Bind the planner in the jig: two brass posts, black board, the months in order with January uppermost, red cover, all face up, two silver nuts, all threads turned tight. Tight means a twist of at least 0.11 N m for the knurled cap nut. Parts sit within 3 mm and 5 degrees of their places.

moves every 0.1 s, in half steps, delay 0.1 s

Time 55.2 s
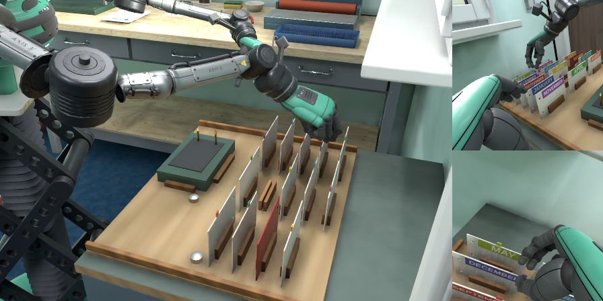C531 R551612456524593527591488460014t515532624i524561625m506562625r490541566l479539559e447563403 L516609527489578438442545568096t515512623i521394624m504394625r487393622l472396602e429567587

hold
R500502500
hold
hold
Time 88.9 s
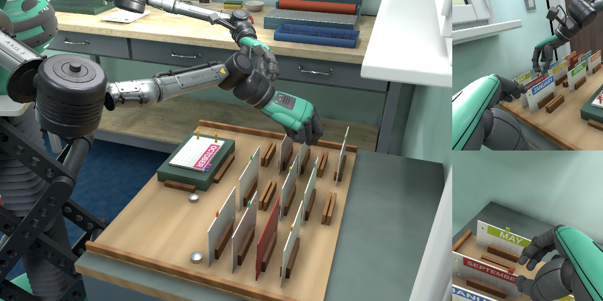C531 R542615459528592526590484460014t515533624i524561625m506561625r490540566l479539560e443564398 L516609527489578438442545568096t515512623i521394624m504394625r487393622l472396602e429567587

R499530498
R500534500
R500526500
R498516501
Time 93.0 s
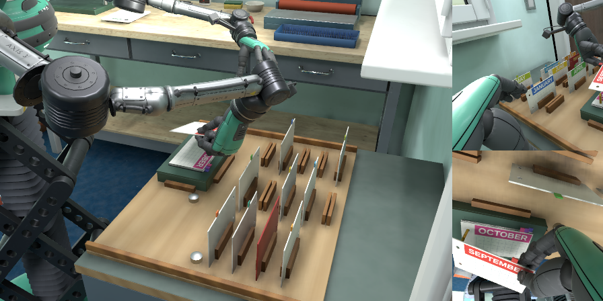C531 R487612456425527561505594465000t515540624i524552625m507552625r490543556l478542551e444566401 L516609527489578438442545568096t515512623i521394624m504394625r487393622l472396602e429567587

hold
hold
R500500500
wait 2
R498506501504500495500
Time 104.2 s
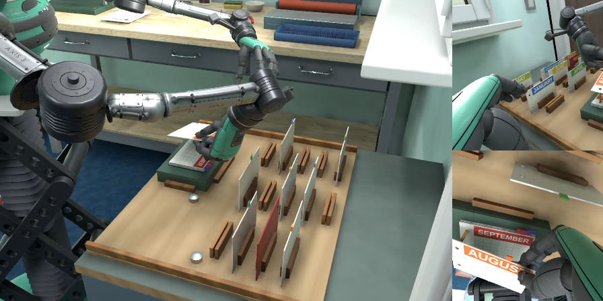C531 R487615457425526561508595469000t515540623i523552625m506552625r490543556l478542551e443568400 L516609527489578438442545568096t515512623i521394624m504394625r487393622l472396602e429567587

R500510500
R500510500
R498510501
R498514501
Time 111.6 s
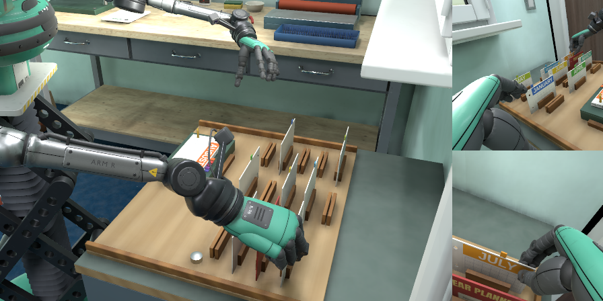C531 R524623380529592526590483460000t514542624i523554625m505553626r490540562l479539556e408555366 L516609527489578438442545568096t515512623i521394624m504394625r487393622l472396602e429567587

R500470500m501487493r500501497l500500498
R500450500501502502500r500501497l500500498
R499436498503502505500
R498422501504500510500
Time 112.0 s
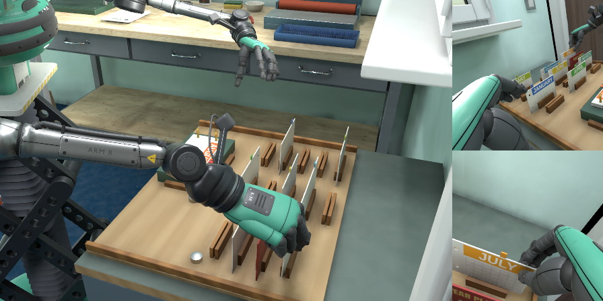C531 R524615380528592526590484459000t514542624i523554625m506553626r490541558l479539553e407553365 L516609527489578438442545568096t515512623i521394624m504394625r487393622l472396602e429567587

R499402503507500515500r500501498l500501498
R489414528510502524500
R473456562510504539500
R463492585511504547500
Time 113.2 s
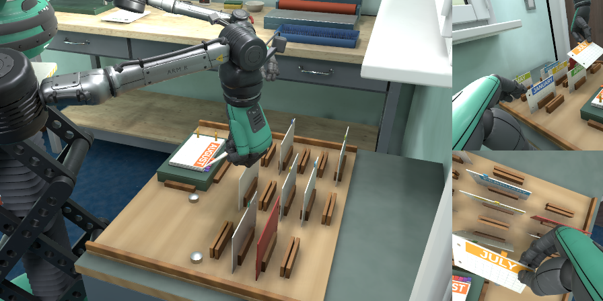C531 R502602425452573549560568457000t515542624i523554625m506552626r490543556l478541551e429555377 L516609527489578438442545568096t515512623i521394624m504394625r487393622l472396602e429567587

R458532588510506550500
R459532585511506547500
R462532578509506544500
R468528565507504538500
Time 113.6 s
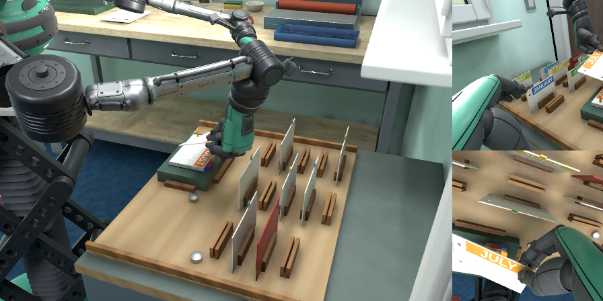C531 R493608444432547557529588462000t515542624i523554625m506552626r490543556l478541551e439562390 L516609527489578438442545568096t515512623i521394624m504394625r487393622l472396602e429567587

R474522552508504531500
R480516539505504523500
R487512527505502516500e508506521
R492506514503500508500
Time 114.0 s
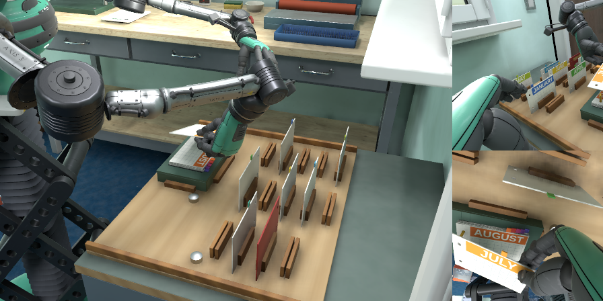C531 R487612455426529561508594466000t515542624i523554625m506552626r490543556l478541551e443567399 L516609527489578438442545568096t515512623i521394624m504394625r487393622l472396602e429567587

R497502507
hold
R500500500501500502500
hold
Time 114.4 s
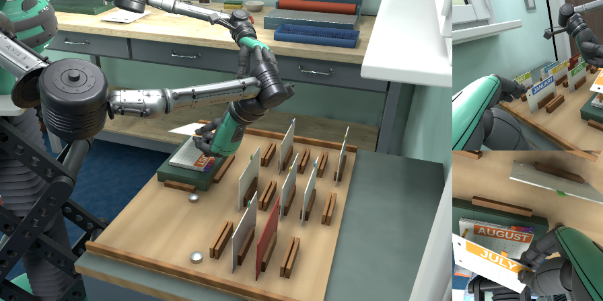C531 R487613457425527561506594467000t515542624i523554625m506552626r490543556l478541551e443567400 L516609527489578438442545568096t515512623i521394624m504394625r487393622l472396602e429567587

hold
hold
R497504499504500495500
R497510499506498491500t502521491
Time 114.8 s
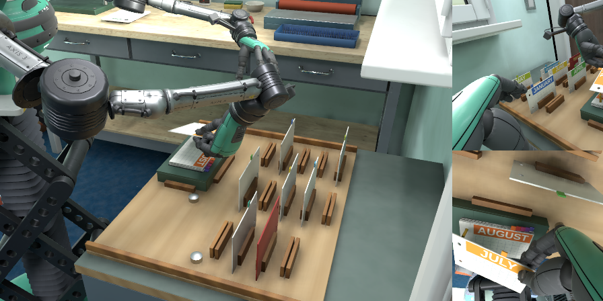C531 R487613457425526561506594467000t515542624i523554625m506552626r490543556l478541551e444567401 L516609527489578438442545568096t515512623i521394624m504394625r487393622l472396602e429567587

R497514499509496492500
R497512499509496492500
R498510501
R500508500
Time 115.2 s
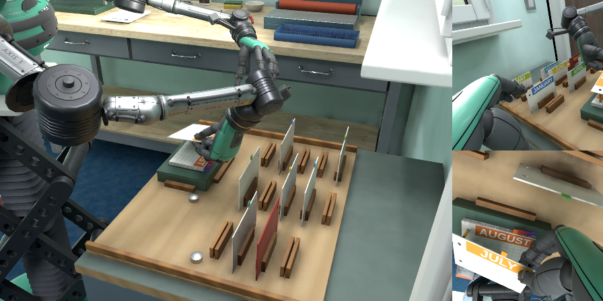C531 R486616456425527561513595473000t515541624i523554625m506552626r490543556l478541551e442568399 L516609527489578438442545568096t515512623i521394624m504394625r487393622l472396602e429567587

R500510500
R500510500
R500512500
R500516500
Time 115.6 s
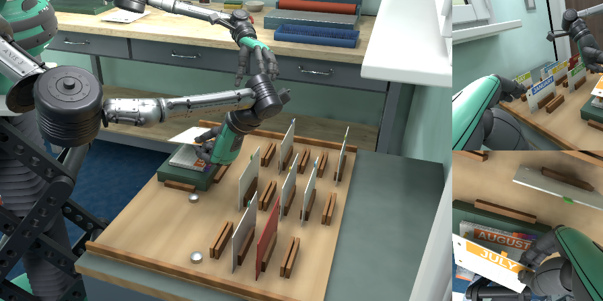C531 R486618457425527561513595473000t515541624i523554625m506552626r490543556l478541551e441569399 L516609527489578438442545568096t515512623i521394624m504394625r487393622l472396602e429567587

R500522500
R500522500
R498514501
hold
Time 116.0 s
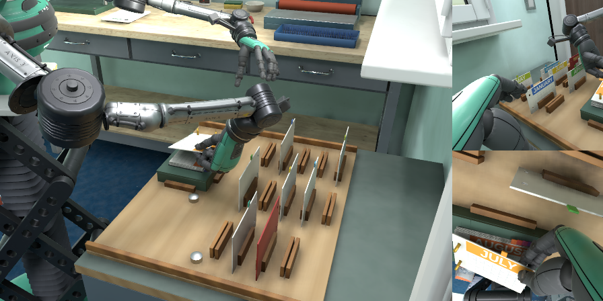C531 R486622457425527561513596473000t515541624i523554625m506552626r490543556l478541551e441570400 L516609527489578438442545568096t515512623i521394624m504394625r487393622l472396602e429567587

hold
hold
Rt500511496i499495498m499494497
Rt500501500i500499500m500499500
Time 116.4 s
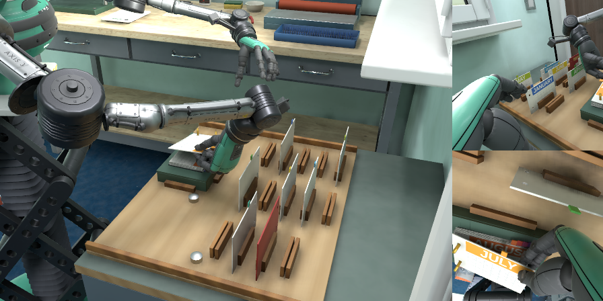C531 R486623457425527561513595473000t515541624i523554625m506552626r490543556l478541551e441571400 L516609527489578438442545568096t515512623i521394624m504394625r487393622l472396602e429567587

Rt500499500i500501500m500501500
Rt500499500i500502500m500502500
Rt500499499i500502499m500502499
Rt500498500i500503500m500503500
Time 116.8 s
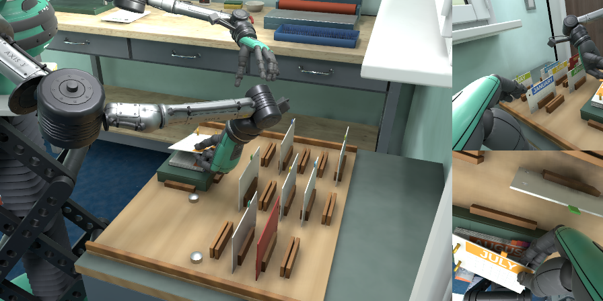C531 R486623457425527561513595473001t515539625i523556625m506554626r490543556l478541551e441571400 L516609527489578438442545568096t515512623i521394624m504394625r487393622l472396602e429567587

Rt500493500i500507500m500507500r500499504l500499501
Rr500499503l501498505
Rr500498507l500499504
Rr500499504l500499503
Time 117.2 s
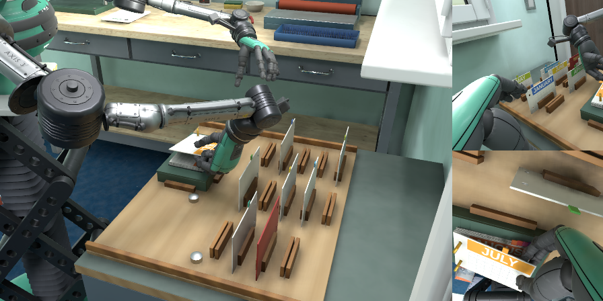C531 R486623457425527561513595473013t514533624i523562625m506561626r490542559l478540554e441571400 L516609527489578438442545568096t515512623i521394624m504394625r487393622l472396602e429567587

R499498498i501499501
R499496498501500497500i501499500m500501499r500500502l501500502
R499492498500500496500
R499492498498500494500r500500502l501500502
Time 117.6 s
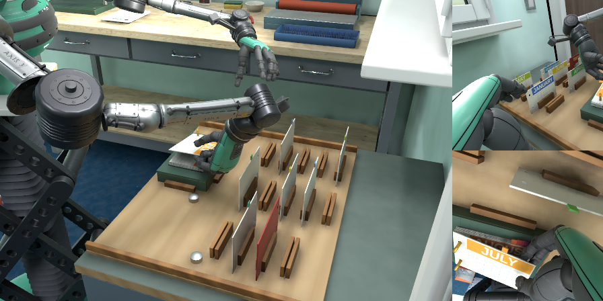C531 R486622457426528561514595473014t515532624i524562625m506562625r490540563l478539557e441571400 L516609527489578438442545568096t515512623i521394624m504394625r487393622l472396602e429567587

R495494489497500492500r500500502l500500502
R490496476496500490500
R488496465496500490500
R484496460496500490500r500500501l501500501
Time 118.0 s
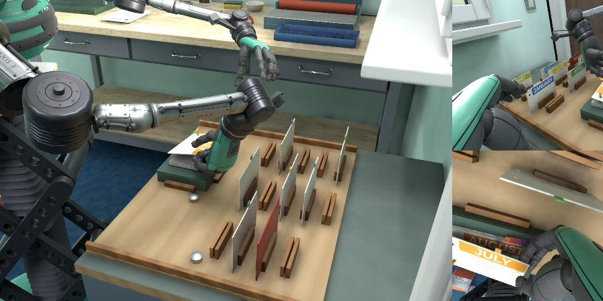C531 R485621453428534560520594471015t515532624i524562625m506562625r490541565l478539559e439570395 L516609527489578438442545568096t515512623i521394624m504394625r487393622l472396602e429567587

R487486468494498483500
R495468482492496472500
R502454492490496461500
R504446495488496455500
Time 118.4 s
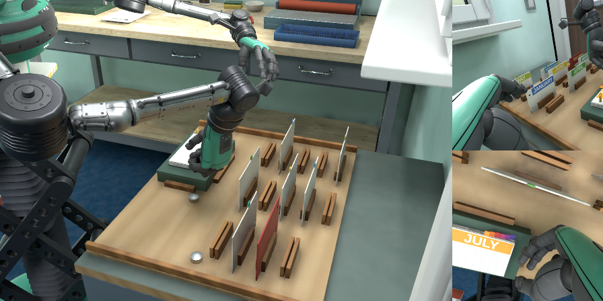C531 R484617447434549557536587466015t515532624i524562625m506562625r490541566l479539560e433567386 L516609527488578438442545568096t515512623i521394624m504394625r487393622l472396602e429567587

R515452490486496452500
R536464478487496449500e480468468
R555478468488494451500
R572492460488494451500
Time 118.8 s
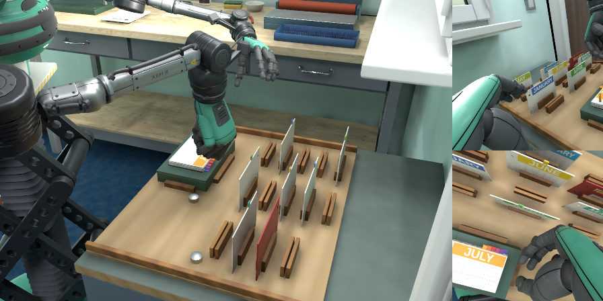C531 R490609443456575548565564460015t515532624i524562625m506562625r490541566l479539560e427560378 L516609527489578438442546568096t515512623i521394624m504394625r487393622l472396602e429567587

R581498456487496449500
R582500453487496449500
R580502454487496449500
R579504453487496449500
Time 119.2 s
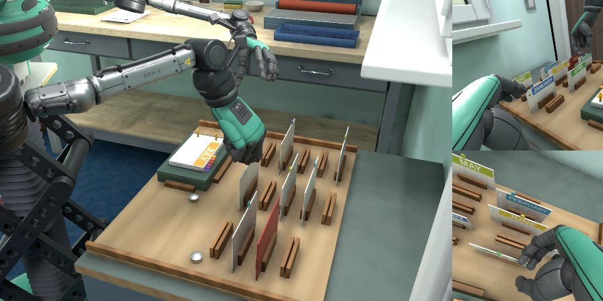C531 R508609433485591538585532458015t515532624i524562625m506562625r490541566l479539560e424558375 L516609527489578438442545568096t515512623i521394624m504394625r487393622l472396602e429567587

R576510455485496450500
R570516458486498452500
R552524470489498460500
R530530484492498469500
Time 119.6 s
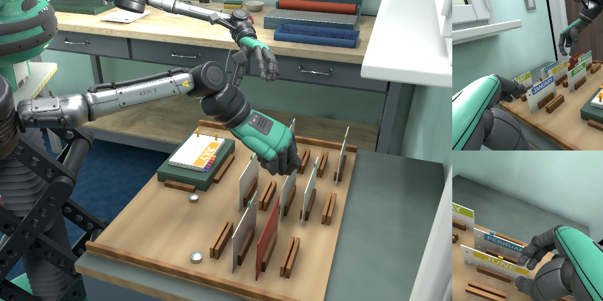C531 R525611423517594528591495459015t515532624i524562625m506562625r490541566l479539560e422560373 L516609527489578438442545568096t515512623i521394624m504394625r487393622l472396602e429567587

R513526494495498482500
R505516497499500491500
hold
hold
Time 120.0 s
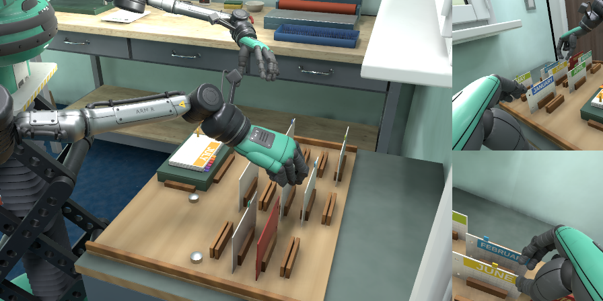C531 R528615422528592526590484460015t515532624i524562625m506562625r490541566l479539560e420563374 L516609527489578438442545568096t515512623i521394624m504394625r487393622l472396602e429567587

hold
R497514499
R497528499e502504503
R497534499e503506505
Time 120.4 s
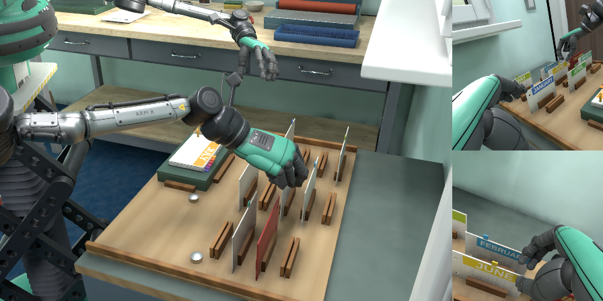C531 R528617421528592526590484460015t515532624i524562625m506562625r490541566l479539560e420563374 L516609527489578438442545568096t515512623i521394624m504394625r487393622l472396602e429567587

R499528498
R499516498
R500504500
hold
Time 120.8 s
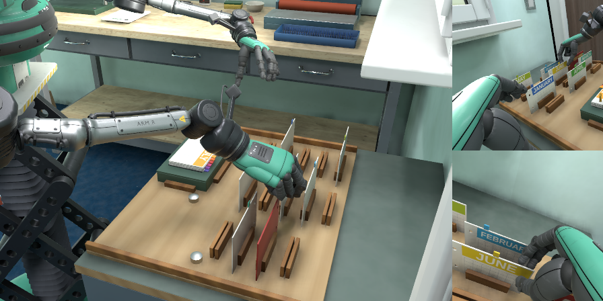C531 R528622421528592526590484460015t515532624i524562625m506562625r490541566l479539560e420565375 L516609527489578438442545568096t515512623i521394624m504394625r487393622l472396602e429567587

hold
Rt500503500i500498500m500498500
Rt500505500i500496500m500496500
Rt500505500
Rt500505500i500496500m500496500
Rt500505500i500496500m500496500
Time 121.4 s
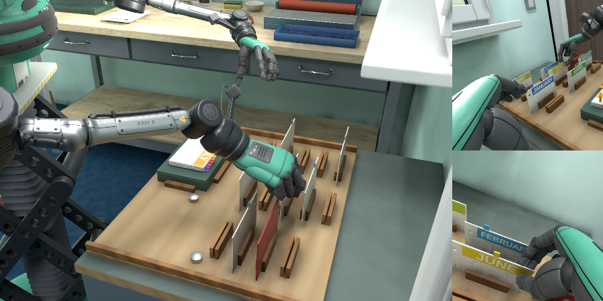C531 R528622421528592526590484460007t515536624i524559625m506559625r490541566l479539560e420565375 L516609527489578438442545568096t515512623i521394624m504394625r487393622l472396602e429567587

Rt500505500i500496500m500496500
Rt500504500i500495500m500496500
Rt500502499i499498500m500501500
Rt501510496i498497498m500497498r500500499l500500499
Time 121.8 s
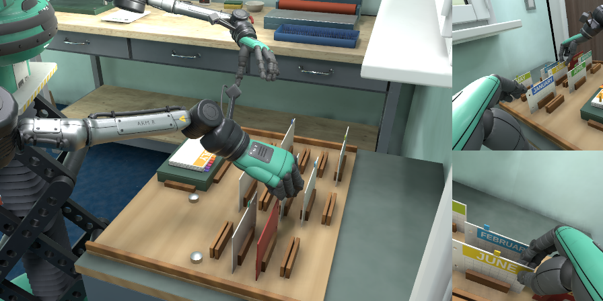C531 R528622421528592526590484460000t515540625i524555626m506555625r490541566l479539560e420565375 L516609527489578438442545568096t515512623i521394624m504394625r487393622l472396602e429567587

Rt502519492i498493496m500493496r500500497l500500497
Rt503524490i498490495m499490495
Rt503522491i498489496r500500497l501500497
R500496500r500500497
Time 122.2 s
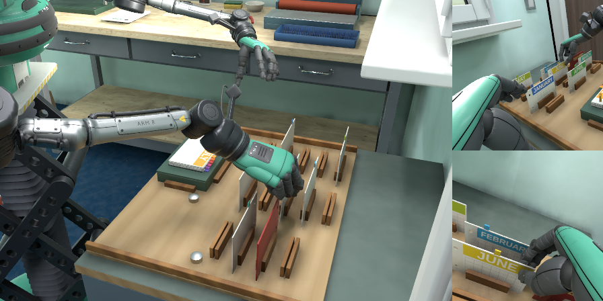C531 R528622421528592526590484460000t515543624i524555625m506555625r490540564l479539557e420565375 L516609527489578438442545568096t515512623i521394624m504394625r487393622l472396602e429567587

R500478500l501501498
R500460500r500500497l500501498
R500444500501500502500
R500430500502500506500i497489495r500501497l500500498
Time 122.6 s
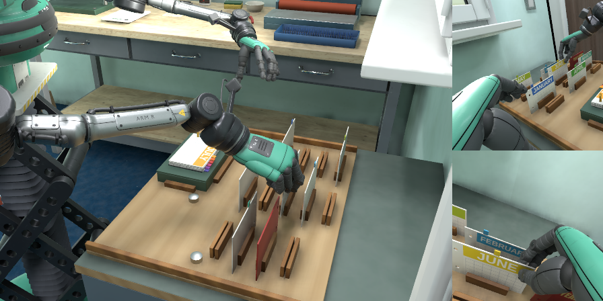C531 R528618421528592526590484460000t515543624i524554625m505555625r490540561l479540555e420563374 L516609527489578438442545568096t515512623i521394624m504394625r487393622l472396602e429567587

R500408500504500510500
R497400502507500515500r500501498l500501498
R482430516509502530500
R465470534512504545500t503521491r500501498e530482514
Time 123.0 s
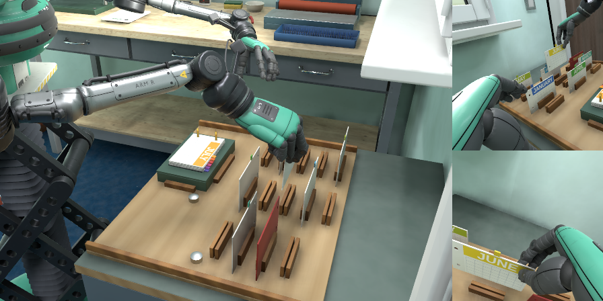C531 R527600422522593529591491459000t514543624i524554625m505555625r490541558l478541552e421557372 L516609527489578438442545568096t515512623i521394624m504394625r487393622l472396602e429567587

R457498541513504551500
R456508542511506552500
R454514543511506552500
R453514542510506550500
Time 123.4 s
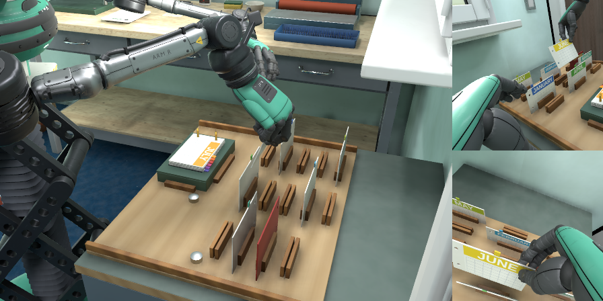C531 R518597430490592537586526457000t514543624i524554625m505555625r490542556l478541552e428555377 L516609527489578438442545568096t515512623i521394624m504394625r487393622l472396602e429567587

R455518540510506550500
R455520540511506552500
R455524540511506552500
R455528540510506550500
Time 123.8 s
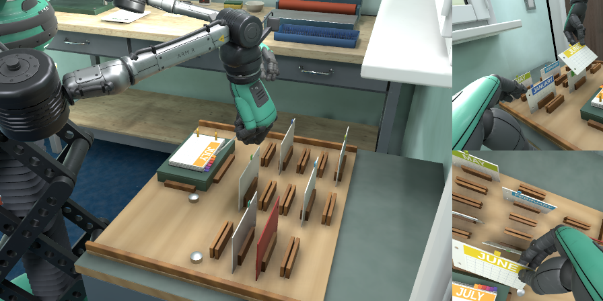C531 R506600440459579547568560458000t514543624i524554625m505555625r490542556l478541551e435558384 L516609527489578438442545568096t515512623i521394624m504394625r487393622l472396602e429567587

R455532540510506550500
R455534538510506550500
R459534536510506546500
R462532533509506541500
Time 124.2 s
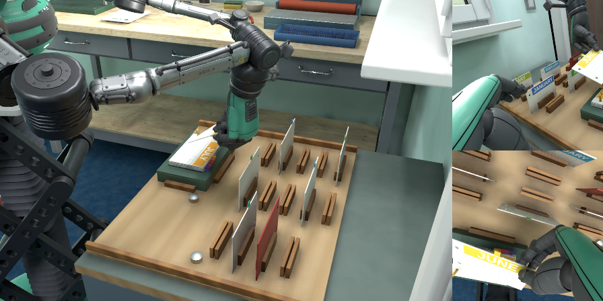C531 R496606449436554555538584462000t514543624i524554625m505555625r490542556l478541551e441562392 L516609527489578438442545568096t515512623i521394624m504394625r487393622l472396602e429567587

R468528527508504535500
R472522520505502527500e507512522
R481514514505502518500e506502513
R489508509503502512500e504498507
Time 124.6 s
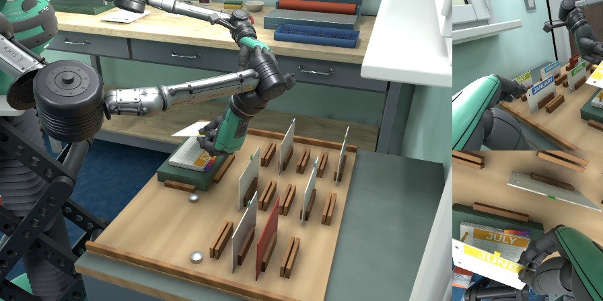C531 R488611455426532560513593466000t514543624i524554625m505555625r490542556l478541551e443567399 L516609527489578438442545568096t515512623i521394624m504394625r487393622l472396602e429567587

R495506503e504496502
R498502501e503494498
R500500500500500500500
hold
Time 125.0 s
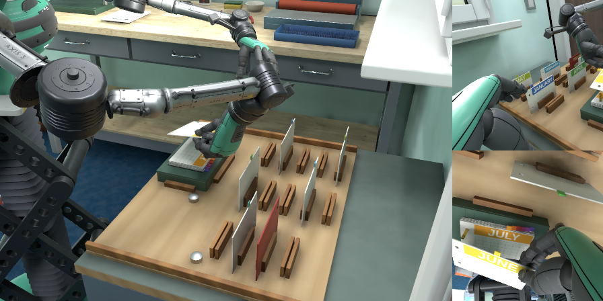C531 R487613457425527561507594468000t514543624i524554625m505555625r490542556l478541551e443566400 L516609527489578438442545568096t515512623i521394624m504394625r487393622l472396602e429567587

Rt502520491r500501499l500500499
hold
hold
R499510498502500503500
R499520498504500507500
